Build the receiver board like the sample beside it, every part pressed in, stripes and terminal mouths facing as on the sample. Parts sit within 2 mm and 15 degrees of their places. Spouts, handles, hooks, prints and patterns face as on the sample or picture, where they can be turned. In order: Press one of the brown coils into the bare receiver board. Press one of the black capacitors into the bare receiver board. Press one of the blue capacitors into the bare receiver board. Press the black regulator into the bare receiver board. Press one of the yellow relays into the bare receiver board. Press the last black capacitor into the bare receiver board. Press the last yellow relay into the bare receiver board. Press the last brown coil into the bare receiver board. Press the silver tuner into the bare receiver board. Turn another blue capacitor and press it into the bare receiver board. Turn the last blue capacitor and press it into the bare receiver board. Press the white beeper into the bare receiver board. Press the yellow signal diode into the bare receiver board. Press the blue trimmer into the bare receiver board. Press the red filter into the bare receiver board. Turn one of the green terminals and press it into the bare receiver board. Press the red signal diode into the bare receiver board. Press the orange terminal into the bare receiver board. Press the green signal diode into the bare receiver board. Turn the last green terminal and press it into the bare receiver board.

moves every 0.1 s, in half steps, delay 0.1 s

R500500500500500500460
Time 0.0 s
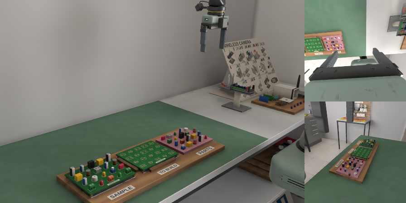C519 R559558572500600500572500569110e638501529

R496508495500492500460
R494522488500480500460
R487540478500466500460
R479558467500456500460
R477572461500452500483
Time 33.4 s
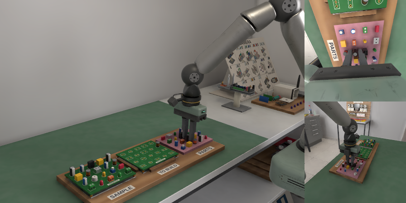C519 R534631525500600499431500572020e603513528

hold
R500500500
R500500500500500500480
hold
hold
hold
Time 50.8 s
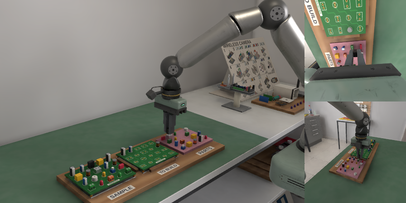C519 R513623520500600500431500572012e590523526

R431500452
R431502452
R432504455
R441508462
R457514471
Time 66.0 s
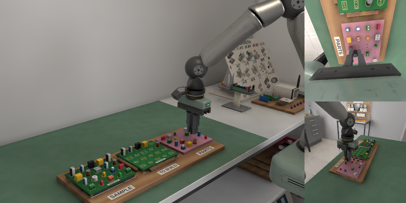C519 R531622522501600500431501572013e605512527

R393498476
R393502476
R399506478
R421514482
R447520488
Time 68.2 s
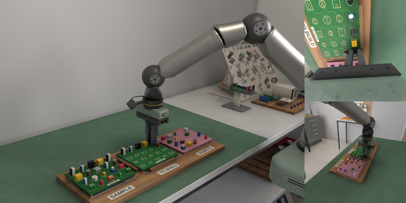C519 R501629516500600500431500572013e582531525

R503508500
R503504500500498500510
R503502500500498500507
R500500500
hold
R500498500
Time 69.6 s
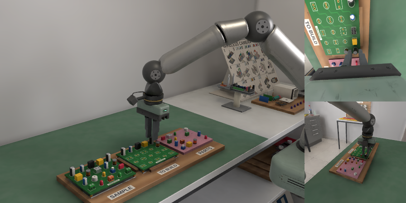C519 R501623516499600500430500572020e584528525

R533462499
R552482496501502498500
R562494496
R564498498
R566500499
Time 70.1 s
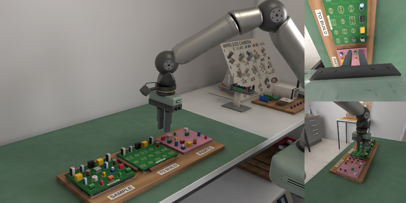C519 R515617515500600500431500572020e595519524

R565502496
R562508496
R561516498
R550530500
R536538499
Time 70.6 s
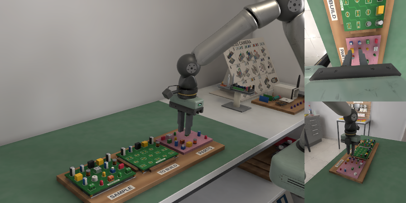C519 R531621514500600500431500572020e606512524

R518532499
R507520500
hold
hold
hold
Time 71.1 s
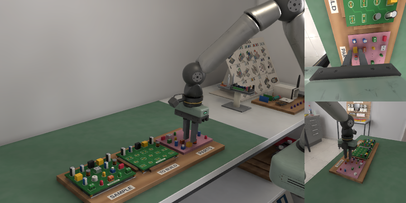C519 R534626514500600500431500572020e605512524

hold
R500510500
R500522500
R498524499
R498518499e490506493
R500510500
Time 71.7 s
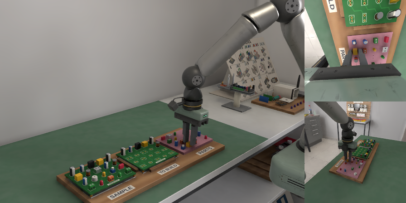C519 R534630514500600500431500572020e603513524

hold
R502500501
R500500500500500500480
R500500500
hold
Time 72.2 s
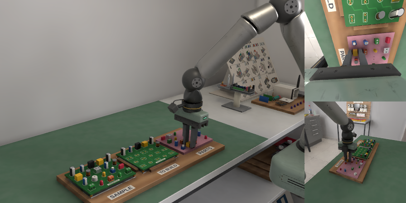C519 R534631514500600500431500572013e602514523

hold
hold
hold
R500490500
R498478499
R488466493
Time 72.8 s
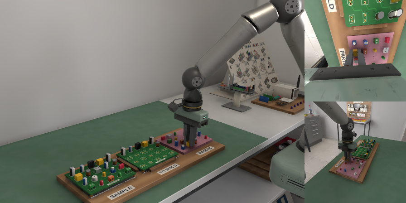C519 R534629514500600500431500572013e604513523

R469460485
R441470469
R416486455
R405496450
R404498449
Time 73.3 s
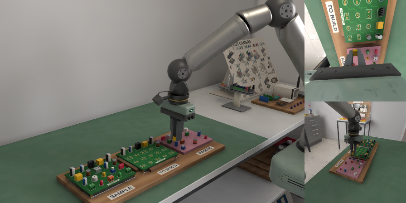C519 R516622505501600500431500572013e594520520

R405500450
R404502449
R404504449
R407506451
R426512463
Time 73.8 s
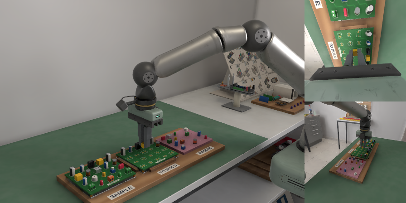C519 R490623491501600500431500572013e574541512

R452518474
R477518488
R491516496
R497510500
hold
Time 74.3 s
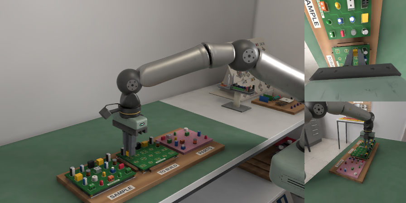C519 R483627488500600500431500572013e569550509

hold
hold
R502502501
R502506501
R500508500
R500510500
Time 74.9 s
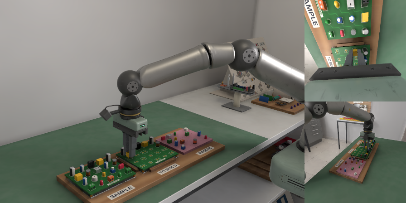C519 R483628488500600500431500572013e569550509

R500510500
R500510500
R500514500
R500516500
R500518500
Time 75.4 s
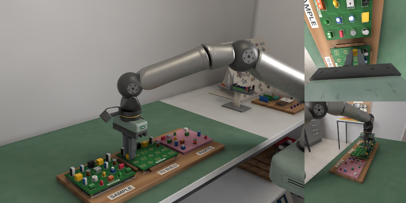C519 R483629488500600500431500572013e569551509

hold
hold
R502510501
R502504501500500497510
R502502501500500497507
R500498500500500500500
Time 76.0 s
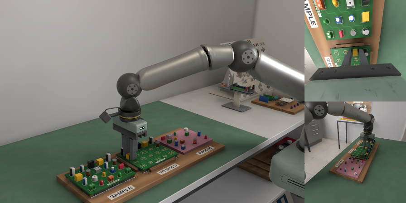C519 R483630488501600500431501572023e569551510

hold
hold
hold
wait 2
R500484500
R503468502
